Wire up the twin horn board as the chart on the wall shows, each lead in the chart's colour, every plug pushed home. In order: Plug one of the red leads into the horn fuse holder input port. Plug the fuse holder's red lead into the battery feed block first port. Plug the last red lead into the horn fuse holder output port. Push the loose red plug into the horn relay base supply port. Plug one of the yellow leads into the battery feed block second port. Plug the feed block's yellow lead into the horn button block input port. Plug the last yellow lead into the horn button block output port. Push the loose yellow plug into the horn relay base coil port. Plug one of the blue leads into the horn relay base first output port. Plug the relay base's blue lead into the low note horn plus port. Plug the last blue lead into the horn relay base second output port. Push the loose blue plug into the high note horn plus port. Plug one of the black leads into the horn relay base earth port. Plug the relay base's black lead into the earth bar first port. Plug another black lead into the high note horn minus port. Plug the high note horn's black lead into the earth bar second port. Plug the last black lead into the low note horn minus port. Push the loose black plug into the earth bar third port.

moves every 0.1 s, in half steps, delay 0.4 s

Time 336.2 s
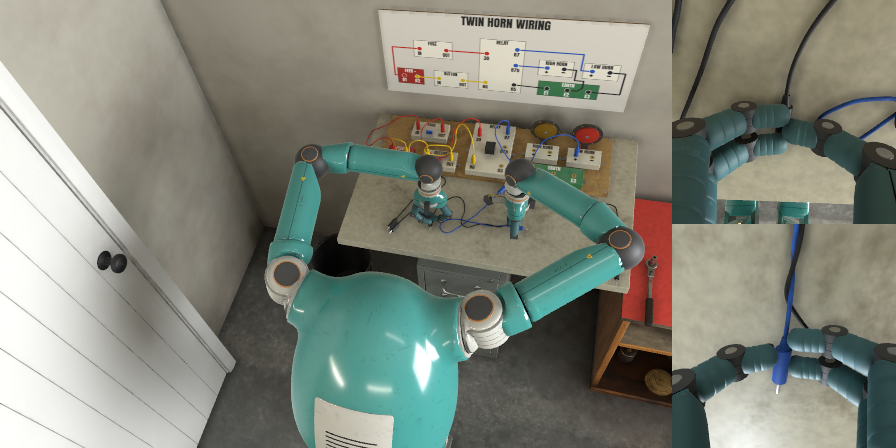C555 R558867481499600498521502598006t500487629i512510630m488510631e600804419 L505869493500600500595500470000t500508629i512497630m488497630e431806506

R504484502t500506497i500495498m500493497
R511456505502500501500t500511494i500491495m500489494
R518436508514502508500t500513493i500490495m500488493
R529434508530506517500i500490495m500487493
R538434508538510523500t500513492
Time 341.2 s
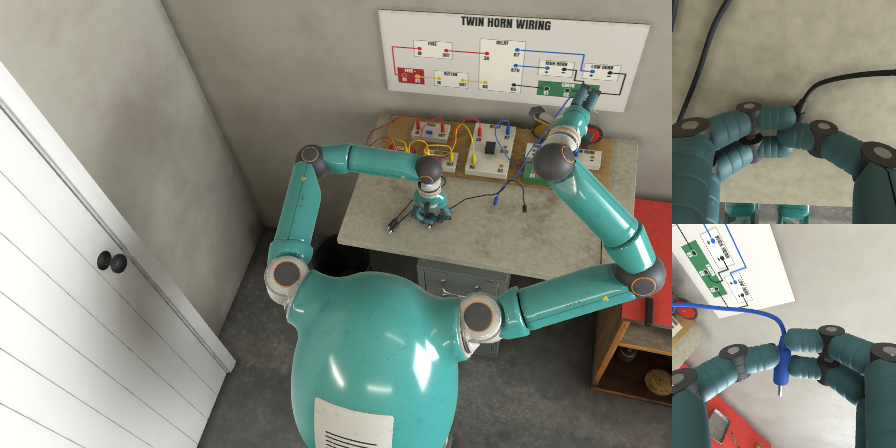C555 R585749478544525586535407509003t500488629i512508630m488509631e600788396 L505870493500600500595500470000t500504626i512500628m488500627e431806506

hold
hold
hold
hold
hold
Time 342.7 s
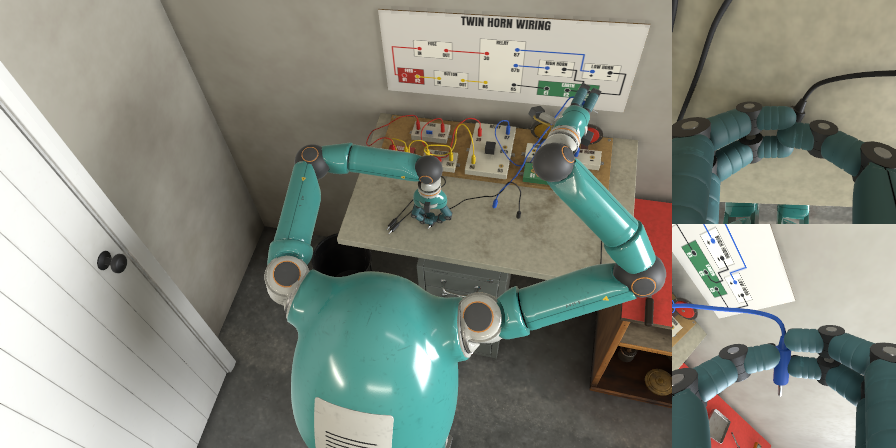C555 R585749478544525586534407509003t500488629i512508630m488509631e600788396 L505870493500600500595500470000t500504626i512500628m488500627e431806506

R521440496521500483500
R519434495521504481500
R514430498522508479500e495490507
R511426500523512482500
R506424501523514482500
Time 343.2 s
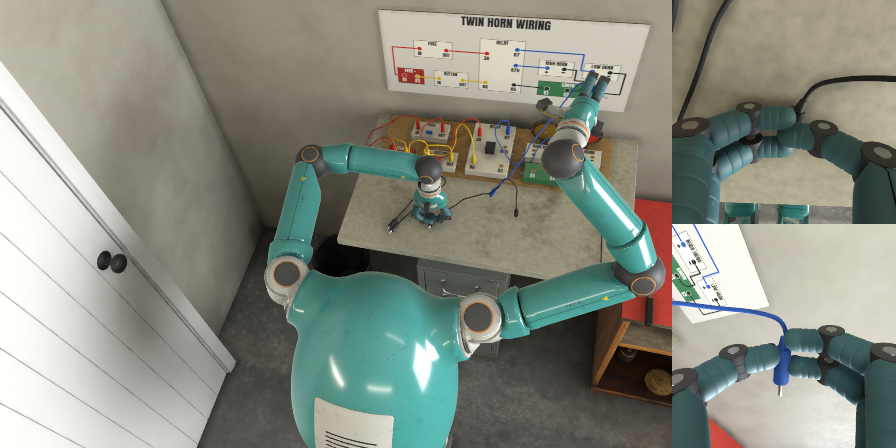C555 R589735477544511589525403499003t500488629i512508630m488509631e600788395 L505870493500600500595500470000t500504626i512500628m488500627e431806506

R503426503520516485500
R496426505517516486500
R490426509515514491500
R483426510511512494500
R477430512506508501500
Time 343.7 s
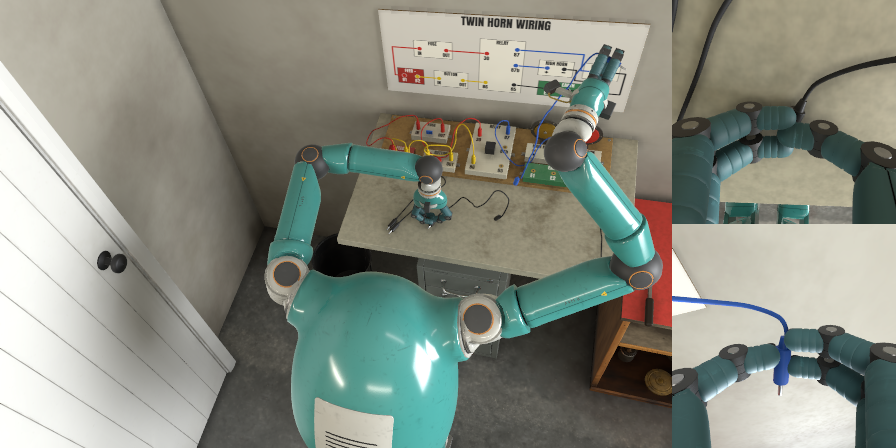C555 R592715476552485584507403478003t500488629i512508630m488509631e597784402 L505870493500600500595500470000t500504626i512500628m488500627e431806506

R475438511502502505500
R475446511498494510500
R478452510497490512500
R482458507497488512500
R484468506498490510500
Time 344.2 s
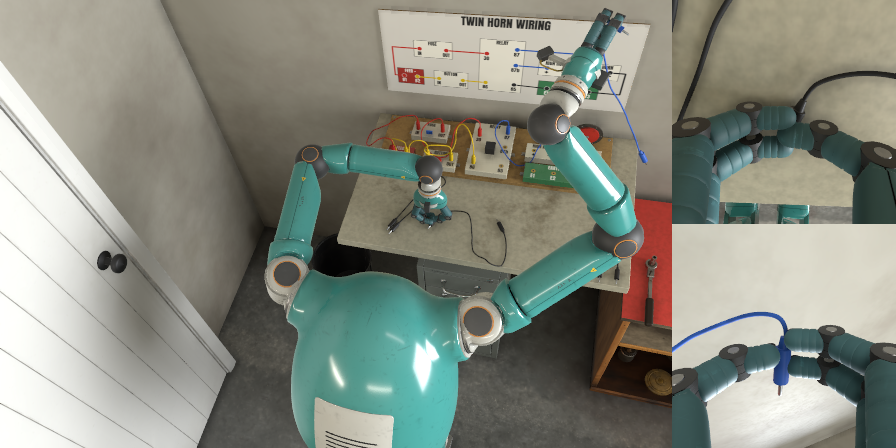C555 R588696479559475576500405469003t500488629i512508630m488509631e588772415 L505870493500600500595500470000t500504626i512500628m488500627e432806506

R492482503498494505500
R497494501
hold
hold
hold
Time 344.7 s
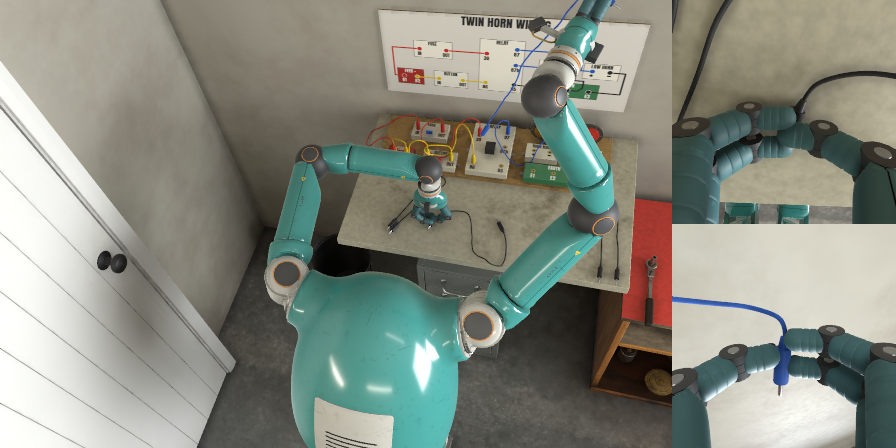C555 R583685481555483582512405472003t500488629i512508630m488509631e578763419 L505870493500600500595500470000t500504626i512500628m488500627e432806506

hold
hold
R501500503
hold
hold
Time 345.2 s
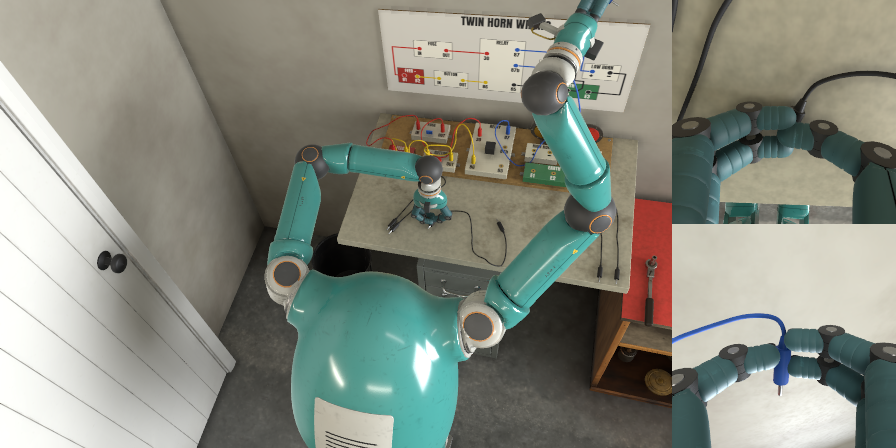C555 R583684481554483582512405472003t500488629i512508630m488509631e578763419 L505870493500600500595500470000t500504626i512500628m488500627e431806506

R502500501
hold
hold
hold
hold
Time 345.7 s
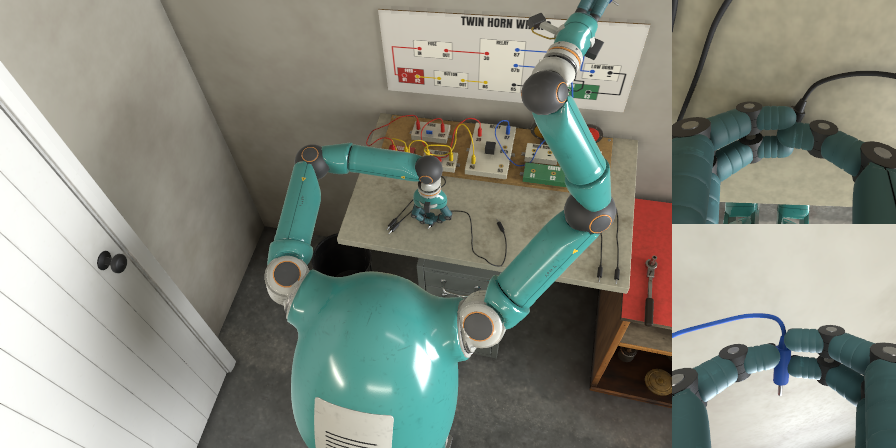C555 R583684481554483582512405472003t500488629i512508630m488509631e578763419 L505870493500600500595500470000t500504626i512500628m488500627e431806506

hold
hold
hold
hold
hold
